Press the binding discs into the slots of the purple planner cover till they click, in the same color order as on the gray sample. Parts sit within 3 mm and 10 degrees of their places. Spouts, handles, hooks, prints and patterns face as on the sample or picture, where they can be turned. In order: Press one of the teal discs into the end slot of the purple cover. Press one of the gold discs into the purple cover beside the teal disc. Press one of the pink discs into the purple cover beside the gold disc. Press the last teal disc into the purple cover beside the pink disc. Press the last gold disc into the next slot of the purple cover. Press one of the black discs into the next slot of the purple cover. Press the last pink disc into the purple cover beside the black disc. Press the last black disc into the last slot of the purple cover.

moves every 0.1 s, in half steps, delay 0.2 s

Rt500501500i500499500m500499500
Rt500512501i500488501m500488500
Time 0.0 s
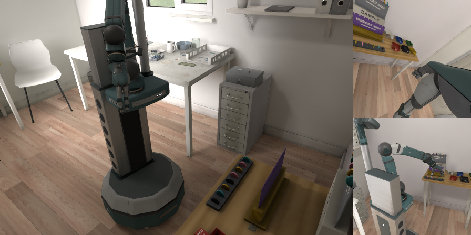C532 R449600440501600500511500401096t515488623i521606624m504606625e432521552

R500498500t500511501i500486501
R499496498t500514501i500487501m500488500
Rt500513500i500488500m500488500
R500500500t500512500i500489500m500488500
Rt500512500i500490500m500488500
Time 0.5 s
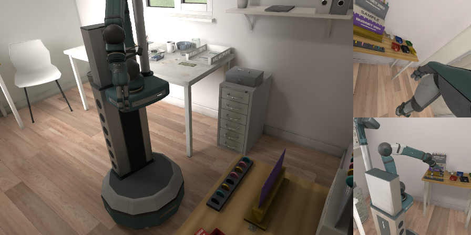C532 R449599440501600500511500401075t515502625i521590626m504593625e432521552

Rt500511500i500489500m500488500
Rt500510500i500488500m500488500
Rt500509500i500487500m500488500
Rt500509500i500487500m500488500
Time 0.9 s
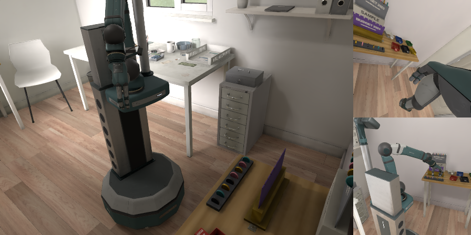C532 R449600440501600500511500401045t515516625i521576626m504577625e432521552

Rt500510500i500493500m500489500 B500500502
Rt500510500i500495500m500494500 B500500505
Rt500504500m500496500 B500500511
Rt500502500m500499500 B500500517
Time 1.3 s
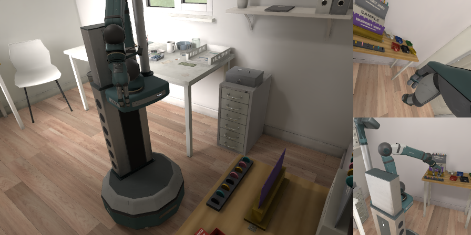C532 R449600440501600500511500401023t515526625i521563626m504564626e432521552

Rt500501500 B500500522
Rt500502500 B500500526
B500500531
R502500499 B500500536
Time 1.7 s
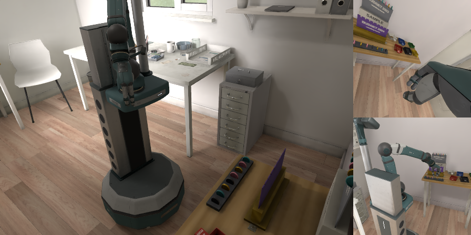C532 R454600441501600500516500401015t515531625i521561626m504561626e431521552

B500500541
B500500546
B500500550
B500500554
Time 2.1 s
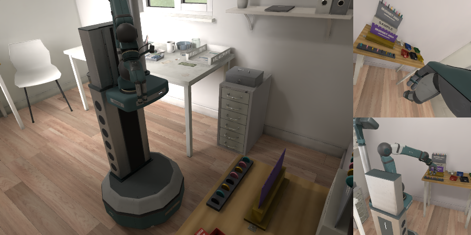C532 R465600445501600500526500403014t515533625i521561626m504561626e431521553

R501500502 B500500558
B500500562
B500500565
B500500568
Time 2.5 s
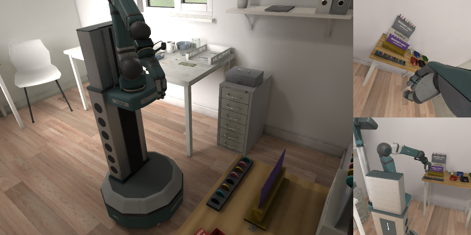C532 R481600453501600501541500409014t515533625i521561626m504561626e430521554

B500500572
B500500575
B500500577
B500500580
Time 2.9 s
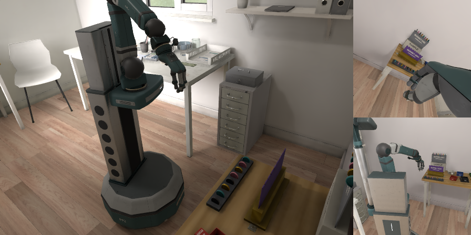C532 R498600466501600501559500419014t515533625i521561626m504561626e428521555

B500500582
B500500584
B500500585
B500500587
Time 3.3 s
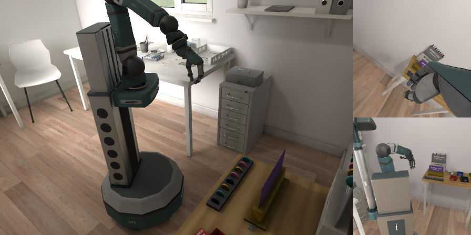C532 R515600486500600501576500435014t515533625i521561626m504561626e426521555

B500500588
B500500588
B500500588
B500500589
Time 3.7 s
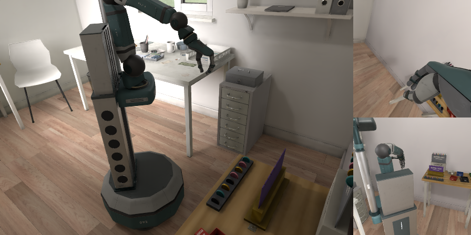C532 R529600515500600501591500459014t515533625i521561626m504561626e423521556

B500500588
B500500588
B500500587
B500500585
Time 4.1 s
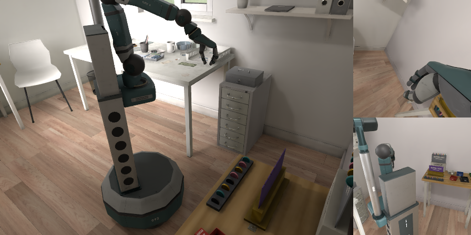C532 R533600543500600501599500485014t515533625i521561626m504561626e420521555

B500500583
B500500582
B500500580
B500500577
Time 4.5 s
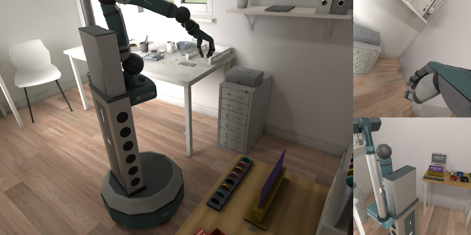C532 R531600570500600501600500510014t515533625i521561626m504561626e418521554

B500500575
B500500572
B500500569
B500500564
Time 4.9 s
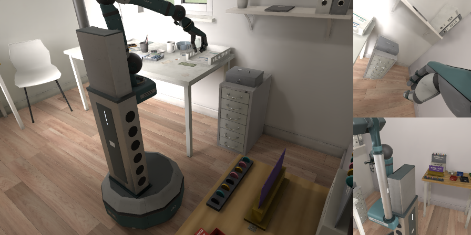C532 R522600594500600501595500532014t515533625i521561626m504561626e417521552

B500500561
B500500557
B500500553
B500500549
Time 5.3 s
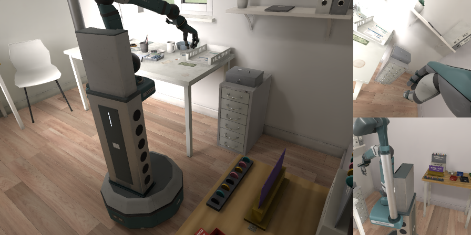C532 R512600612499600501587500549014t515533625i521561626m504561626e416521551

B500500545
B500500540
B500500535
R502500499 B500500530
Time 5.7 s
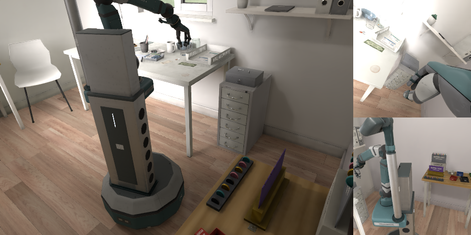C532 R503600622499600501580500560014t515533625i521561626m504561626e415521550

B500500525
B500500520
B500500515
B500500510
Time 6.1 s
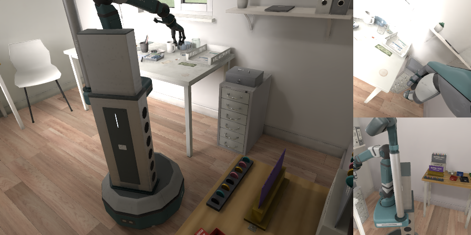C532 R495600630499600500574500568014t515533625i521561626m504561626e415521549

B500500505
hold
hold
hold
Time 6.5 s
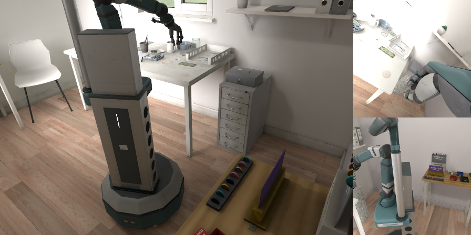C532 R493600631499600500572500570014t515533625i521561626m504561626e415521549

B498500500
B494500500
B489500499
B483500498
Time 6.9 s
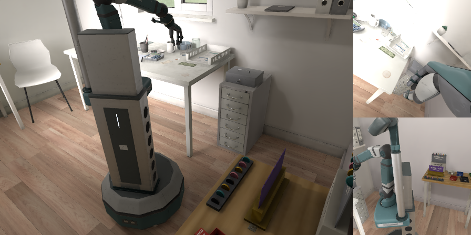C532 R492600631499600500572500570014t515533625i521561626m504561626e415521548

B477500498
B471500498
B466500497
B462500496
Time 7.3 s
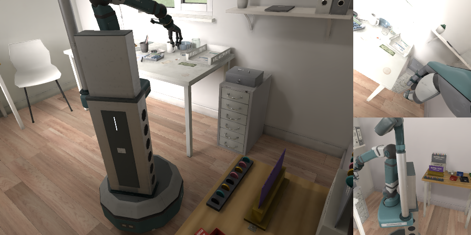C532 R491600621499600500572500569014t515533625i521561626m504561626e413521539

B457500496
B452500496
B448500495
B445500495
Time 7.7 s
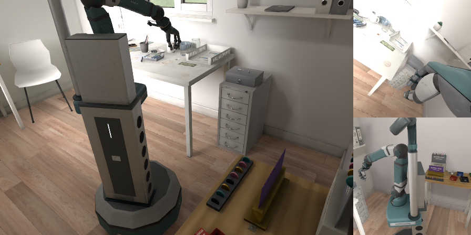C532 R488600606499600500573500569014t515533625i521561626m504561626e410521527

B441500495
B437500495
B434501494
B431501494
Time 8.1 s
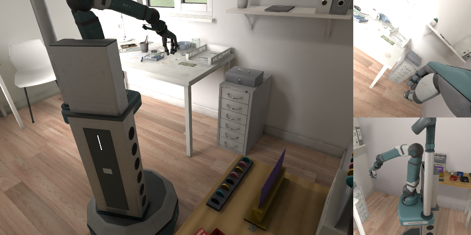C532 R483600578499600500574500568014t515533625i521561626m504561626e403521497

B429500495
B428500496
B426501494
B425501493
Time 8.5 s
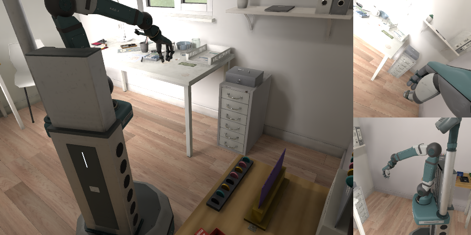C532 R478600551499600500575500567014t515533625i521561626m504561626e398521476

B424500495
B424500495
B424501493
B425501493
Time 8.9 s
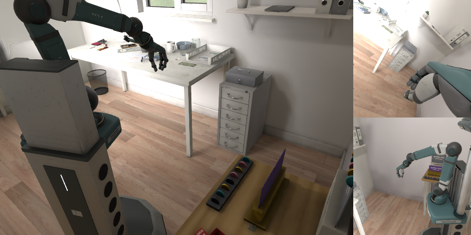C532 R471600519499600500576500565014t515533625i521561626m504561626e390521445

B427500495
B428500496
B430501494
B432501494
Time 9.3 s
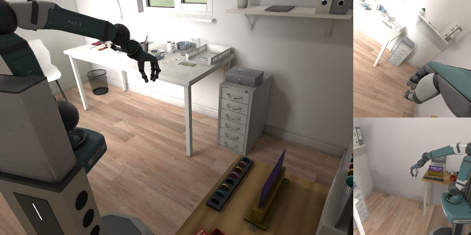C532 R464600487499600501577500564014t515533625i521561626m504561626e382521414

B434500496
B437500497
B441500495
B445501494
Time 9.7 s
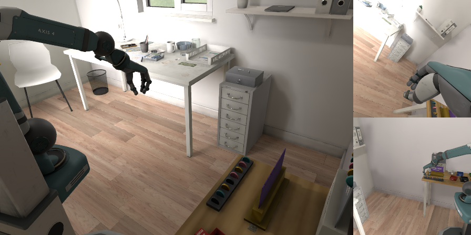C532 R456600454499600501578500562014t515533625i521561626m504561626e371521380

B449500495
B453500497
B458500498
B463500496
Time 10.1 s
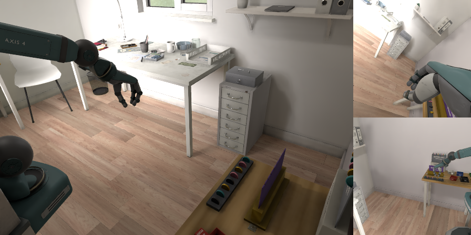C532 R451600432499600501579500561014t515533625i521561626m504561626e364521359

B468500497
B472500497
B478500498
B484500499
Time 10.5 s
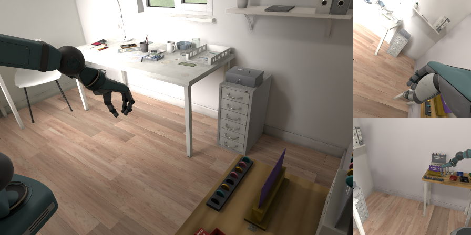C532 R447600418499600501579500561014t515533625i521561626m504561626e360521345

B489500499
hold
hold
hold
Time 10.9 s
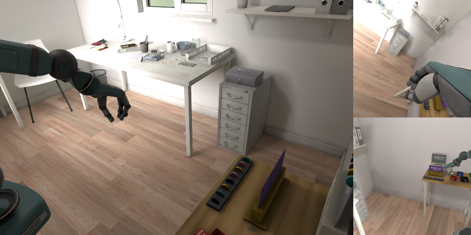C532 R445600413499600501580500560014t515533625i521561626m504561626e358521340

hold
hold
B500500498
B501500491
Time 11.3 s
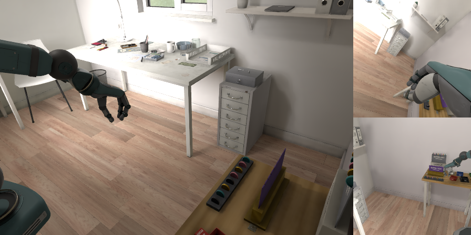C532 R446600413499600501580500560014t515533625i521561626m504561626e358521340

B502500478
B502500464
R502500499 B503500451
B504500441
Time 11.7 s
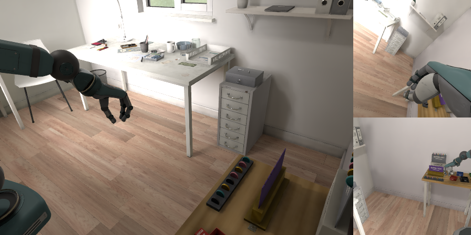C532 R449600410499600501582500557014t515533625i521561626m504561626e359521341

B505500433
B505500427
B505500424
B505500424
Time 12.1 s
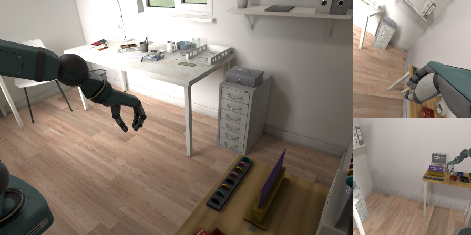C532 R463600393500600501592500539014t515533625i521561626m504561626e361521345

B505500426
B505500431
B505500439
B504500449
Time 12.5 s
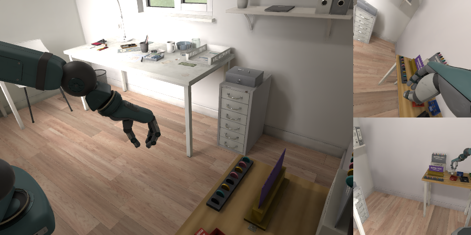C532 R473600375500600501598500520014t515533625i521561626m504561626e363521347

B503500460
B502500472
R500500500 B501500486
hold
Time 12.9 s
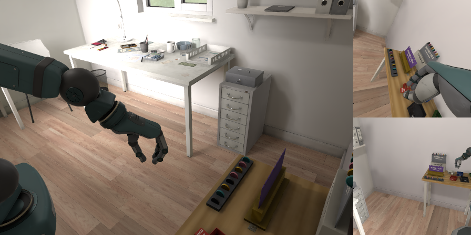C532 R478600361500600501600500506014t515533625i521561626m504561626e365521349

hold
R511510508496492497500 B500500500
R526522518494486497500
R539534524489478497500
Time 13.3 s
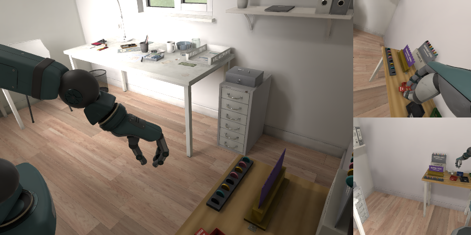C532 R479600360500600500600500505014t515533625i521561626m504561626e366521349

R546538529487474493500
R551544533485472490500
R552548535485470490500
R552548535483470491500
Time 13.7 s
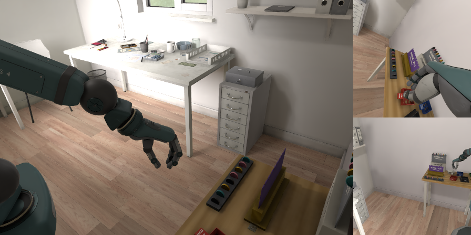C532 R488607364504600492598497522014t515533625i521561626m504561626e376519350

R553548537483472491500
R552550535485472490500
R550550536484472488500
R549552534484474488500
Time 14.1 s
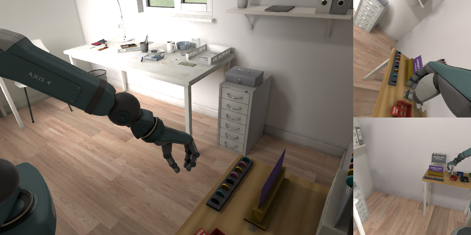C532 R499617371513597482590496542014t515533625i521561626m504561626e392520352

R549552534484474488500
R549554534484474488500
R548554533484476488500
R544558530482476489500
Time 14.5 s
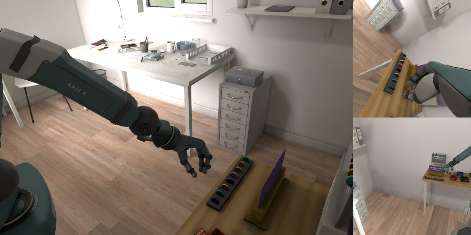C532 R511628378525593474580496560014t515533625i521561626m504561626e408523356

R542558529482476489500
R534554524484480488500
R525548520488484491500
R514538513492488493500
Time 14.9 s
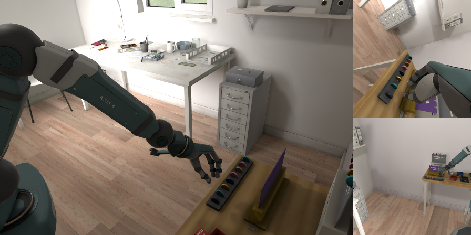C532 R521640383537587467568499573014t515533625i521561626m504561626e423530361

R507528508494492494500
hold
R498504501
hold
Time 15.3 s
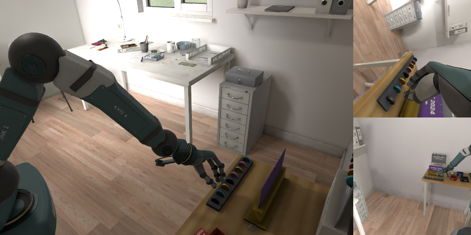C532 R524648385544583466562500579014t515533625i521561626m504561626e430535363

R500500500
R502502499
R503512498499498498500
R507524496498498497500
R505536497
R503540498
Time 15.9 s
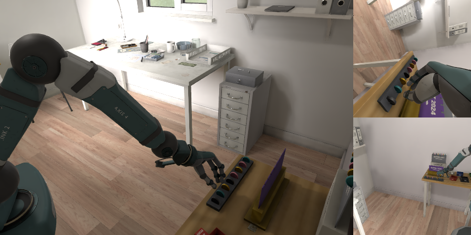C532 R524650385545582465561500579014t515533625i521561626m504561626e432537364

R500534500
R500524500
hold
hold
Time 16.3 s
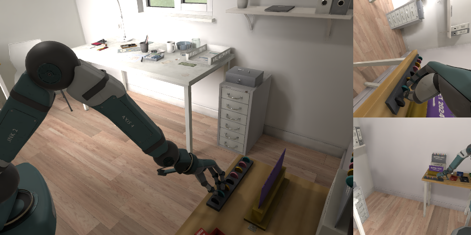C532 R525657385545582465561500579014t515533625i521561626m504561626e437540365

hold
R498500501497498499500t500506500i500493500m500494500
hold
Ri500492499m500494499
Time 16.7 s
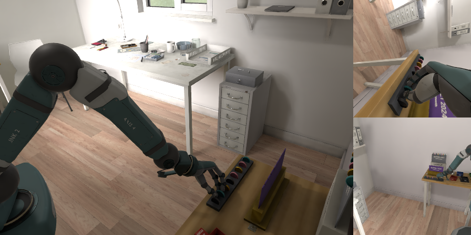C532 R525658385546582465561500579011t515534625i521560626m504560626e437540365

Rt500506500i500497499m500494500
Rt500503499i500495498m500499499
R500500500t500507498i499493498m500498499
R500498500t501511496i499490497m500497498
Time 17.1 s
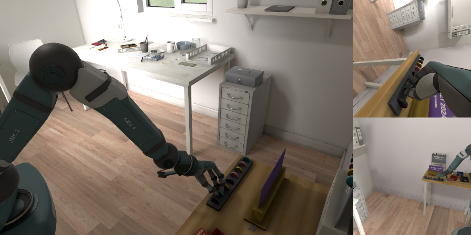C532 R525658385546582465560500580003t515538625i521556626m504555626e437540365

R500492500t501512495m500496498
R500482500
R502470499t501511496
R504456495499500498500
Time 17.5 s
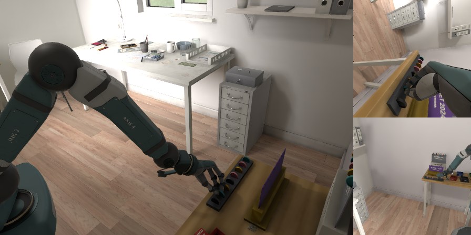C532 R525656385546582465560500580001t515539624i521555626m504555625e436540365

R509446492
R518432487497500495500
R528422480495500491500
R535420473494500490500
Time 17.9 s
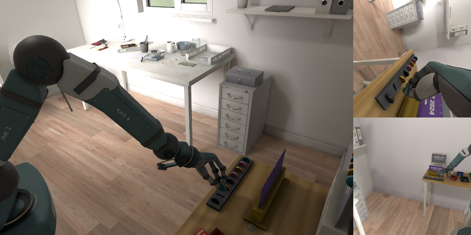C532 R527647384547581464560500580001t515539624i521554626m504555625e432536363

R541422470493498488500
R542424469492498486500
R545428466491498484500
R553442459488500484500
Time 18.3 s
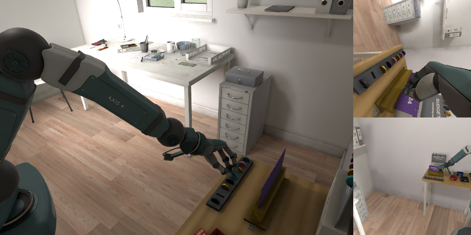C532 R535630378554575461560499580001t515539624i521554626m504555625e426532360

R556460457487500482500
R551488460487498482500
R541510468488498484500
R527520478492498486500
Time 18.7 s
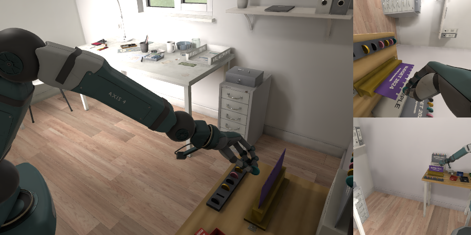C532 R547619369563563455559499581001t515539624i521554626m504555625e427532357

R512520489495500491500
R503512496
R500504500499500498500
hold
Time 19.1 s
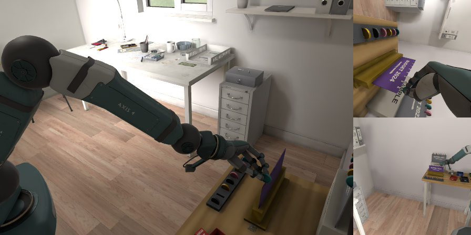C532 R551622366568557453558498581001t515539624i521554626m504555625e431535357

hold
R500500500499500498500t501512496i499490496
R500506500494496494500t501513496
R499512503490494487500t502513495
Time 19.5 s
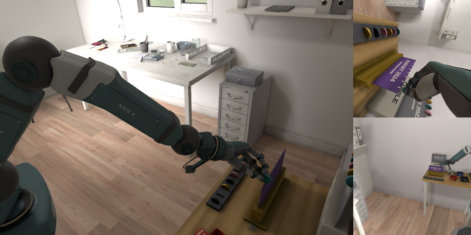C532 R551622366568556453558498581001t515539624i521554626m504555625e432535357

R499514503487494485500
R498514501491496489500m501496498
R500510500
R500510500
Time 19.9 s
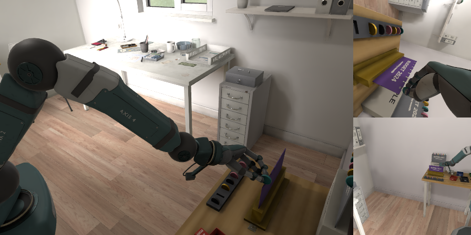C532 R551624366575546452554499584001t515539624i521554626m504555625e434536357

R500510500
R500510500
R500510500
R500510500
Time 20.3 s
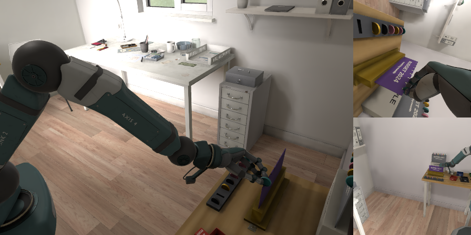C532 R551626366575546452554499584001t515539624i521554626m505555625e435537357

R502512499
R502510499498500501500
hold
hold
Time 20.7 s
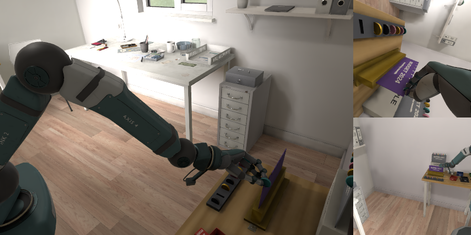C532 R551627366575545452554499584001t514539624i521554626m505554625e436538358

R500504500t502507498i500495498m500498499
R500500500t500501500i500499500m500499500
R501498502t500498500i500502500m500502500
Rt500497500i500503500m500503500
R501498502
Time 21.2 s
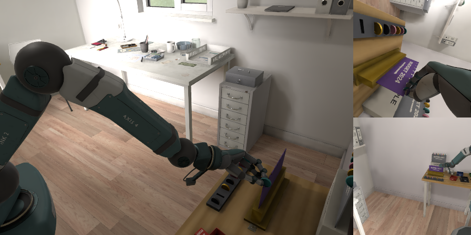C532 R551627366575545452554499584002t514538624i521555626m505555625e435538358

R497498504503500501500
R490496510505500504500
R482496517508500509500t500498500i500502500m500502500
R473494525513502518500
